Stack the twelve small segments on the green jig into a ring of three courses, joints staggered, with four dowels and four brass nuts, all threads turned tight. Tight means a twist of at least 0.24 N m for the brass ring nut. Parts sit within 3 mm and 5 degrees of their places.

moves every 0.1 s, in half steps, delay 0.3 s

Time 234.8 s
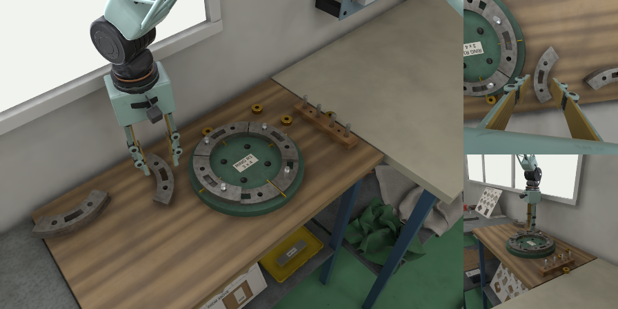C548 R450674406500600500407500462058e524507363

R501512496
R503522491
R503530491
R504528492
R501522497
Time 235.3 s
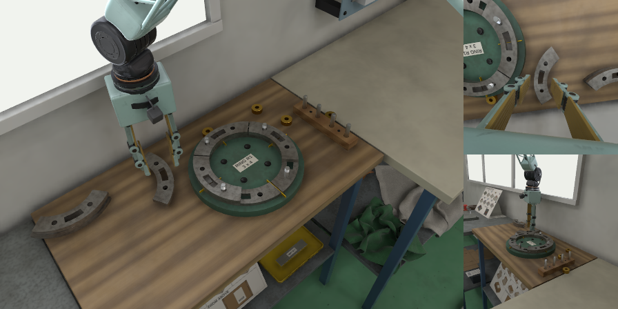C548 R451675405500600499407500462058e523508363

R500512500
R500504500
hold
hold
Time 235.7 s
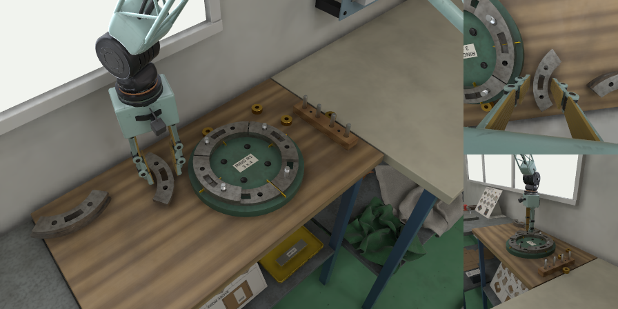C548 R451681404500600500407500462058e521510363

hold
R500500500500500500460
R500500500500500500460
R500500500500500500460
R500500500500500500460
R500500500500500500460
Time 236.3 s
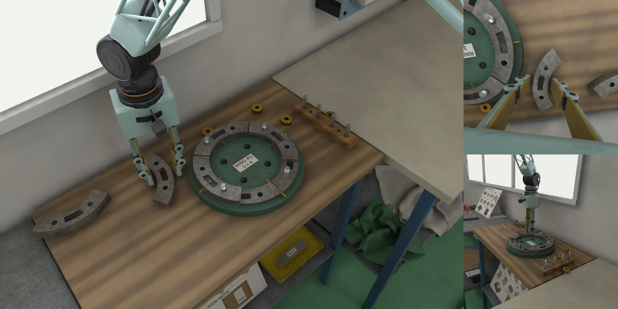C548 R451681404500600500407500462058e521510363

hold
hold
hold
R500488500
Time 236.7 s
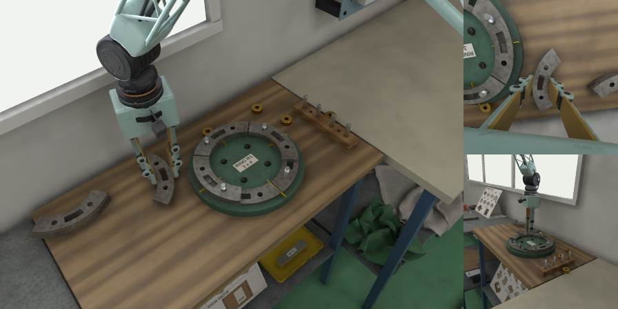C548 R451681404500600500407500462041e521510363

R500472500
R502444499500502500500
R508424500500506500500
R529430493499516498500
R551452488500528500500
R581476483500542500500
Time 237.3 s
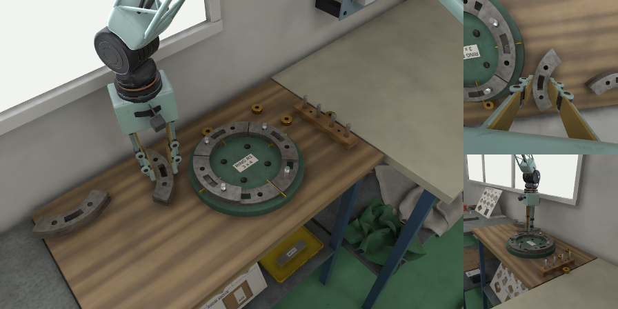C548 R452673404500600500407500463041e526504361

R604488478497552497500
R616496476497560497500
R619498473497562497500
R621496473497564497500
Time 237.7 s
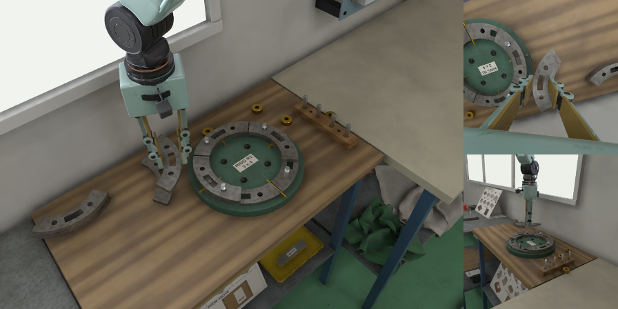C548 R465665401498600501401499488041e536491358

R622496475496564495500
R618498476496562495500
R612498476496558495500
R594498479498548494500
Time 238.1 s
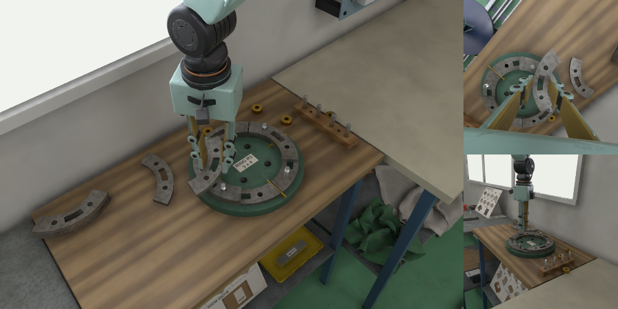C548 R491665395497600501407497535041e549480358

R572500484498538494500
R549504489498526494500
R532510494499518496500
R516510497
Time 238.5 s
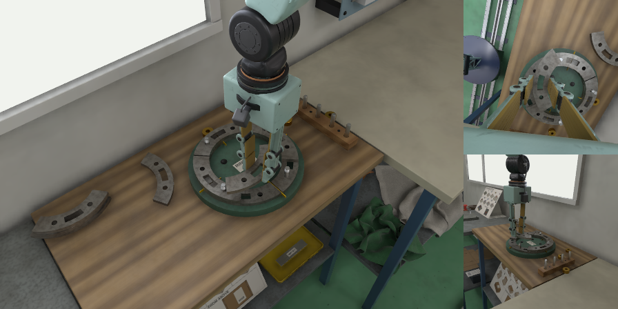C548 R513665391498600501428498570041e558474358

R506508498499502498500
hold
hold
hold
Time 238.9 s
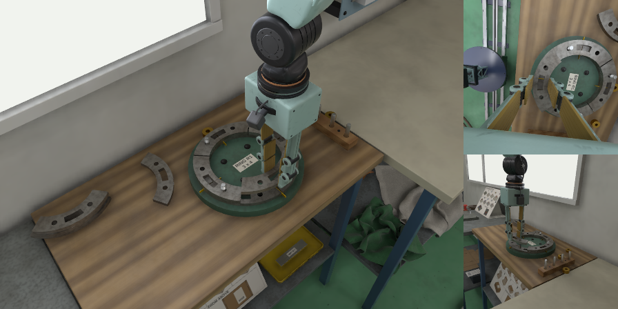C548 R520667389500600500437500577041e558475359

R500496500501500502500
hold
hold
R498504501
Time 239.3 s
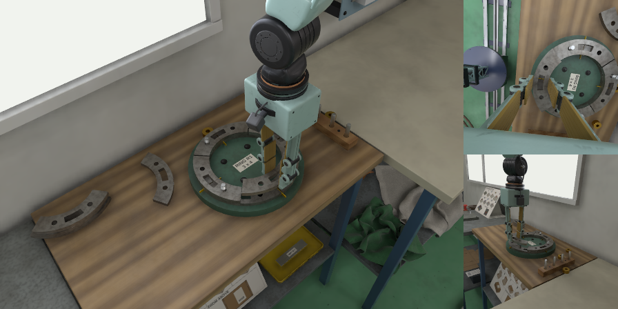C548 R519667389500600500437500577041e558475359

R499510503
R499518503
R500522500
R500524500
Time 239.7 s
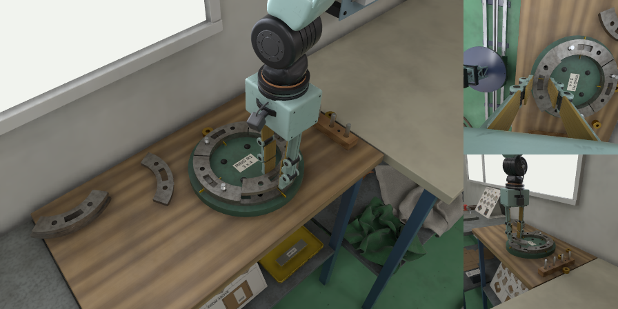C548 R519668389500600500437500577041e557476360

R500522500
R500514500
R500508500
hold
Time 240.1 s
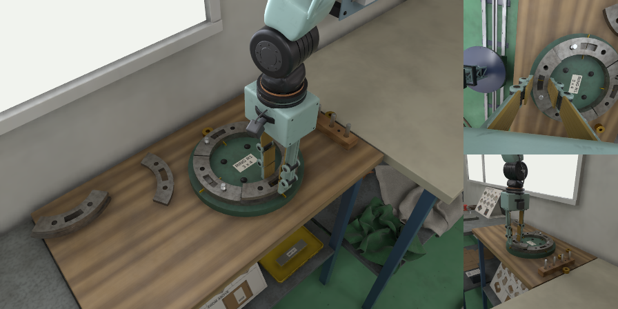C548 R519673390500600500437500577041e553480363

hold
hold
R499500498500500500517
hold
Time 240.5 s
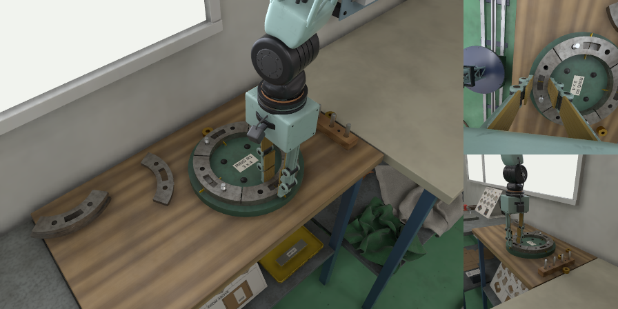C548 R519675390499600500437500577041e553480363

R500500500
hold
hold
hold
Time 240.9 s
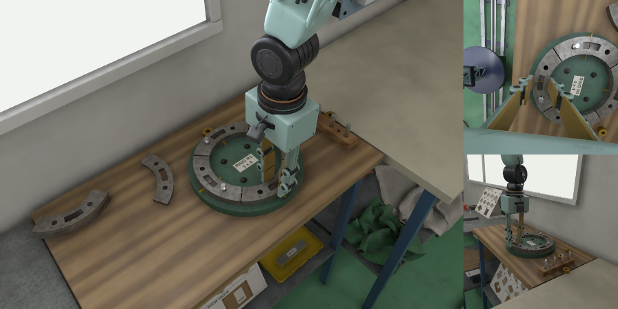C548 R519675389499600500437500577049e553480363

R500498500
R500488500
R498474501
R492458500500496500500
R480452504500490500500
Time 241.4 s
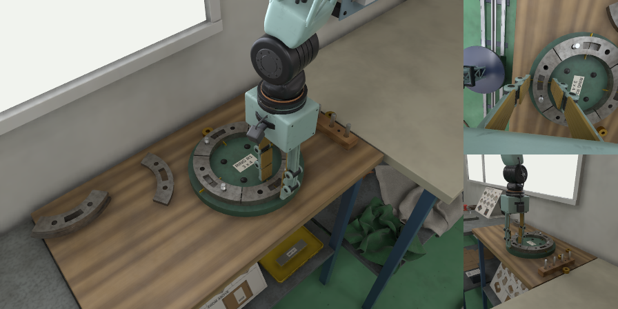C548 R519675390500600500437500577058e553480363

R455464510499476498500
R429484516499462498500
R404498521499450498500
R388502524500442500500
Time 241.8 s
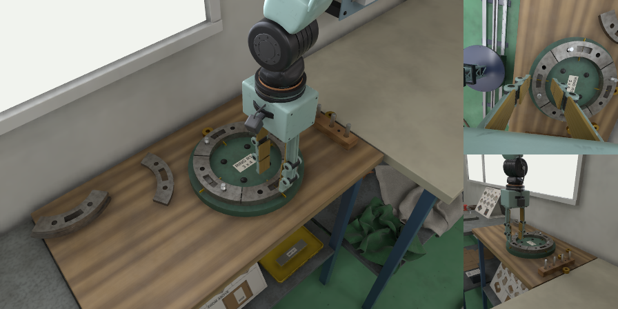C548 R516666390499600500432499574058e556475358

R382504524501438502500
R380502525501436504500
R380500525501436504500
R380502525501436504500
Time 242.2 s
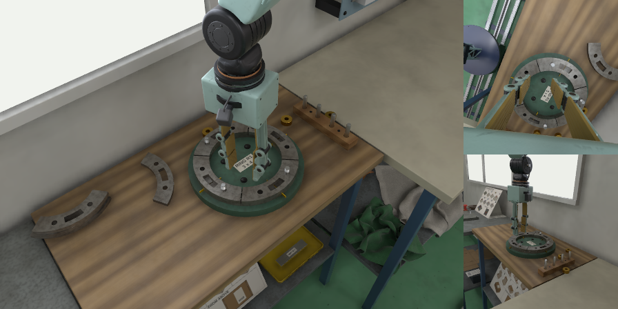C548 R495665395502600499409502542058e545483358

R382504524499438504500
R390506524500442506500
R412518519502454506500
R437530513502466506500
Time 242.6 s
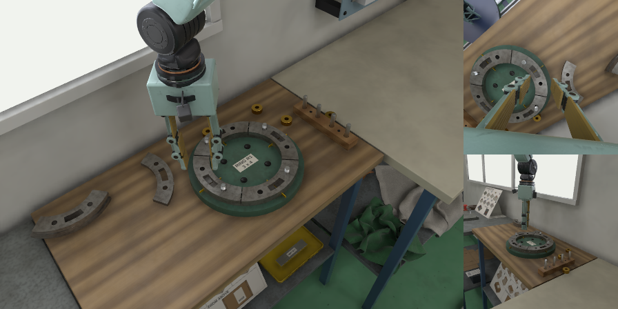C548 R469665400502600499400502495058e533494359

R463536509502480506500
R485534505502492506500
R498522501
R500514500
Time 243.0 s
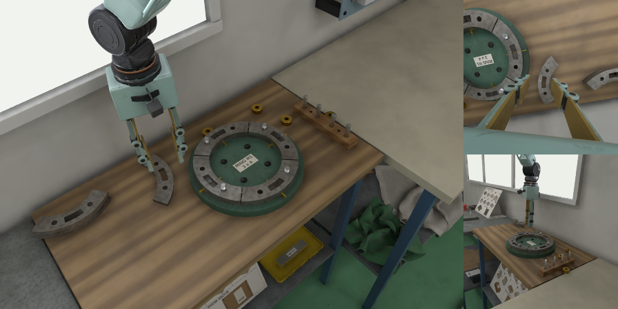C548 R452669404502600499407502463058e525505361

R500506500
hold
hold
hold
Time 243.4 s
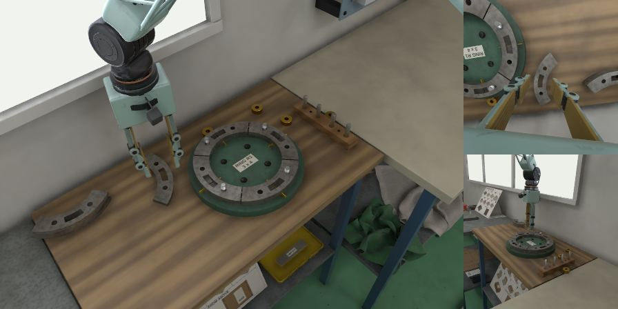C548 R451674404501600500408501462058e524506361

R499508503
R497518505
R496532508
R497538509
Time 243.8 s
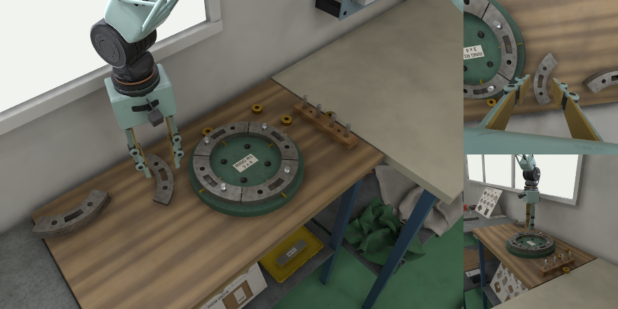C548 R451674404500600500407500462058e524507362

R498534507
R501524502
R500514500
R500510500
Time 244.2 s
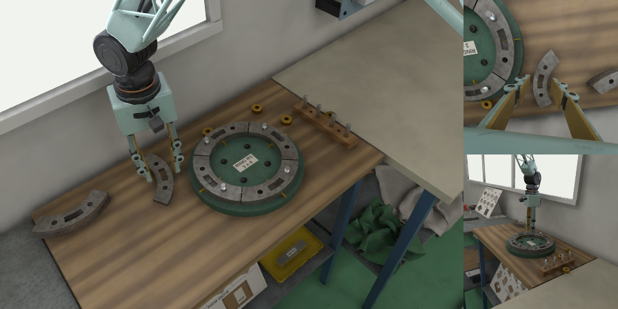C548 R450681406501600500407500462058e521512364

R500504500
hold
hold
hold
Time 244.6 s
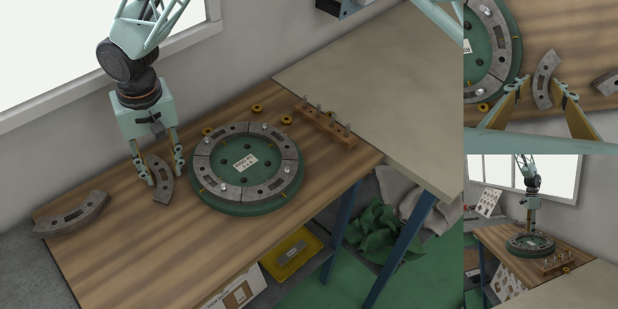C548 R450683406500600500407500462058e520513364

R500500500500500500460
R500500500500500500460
R500500500500500500460
R500500500500500500460
R500500500500500500460
R500500500500500500490
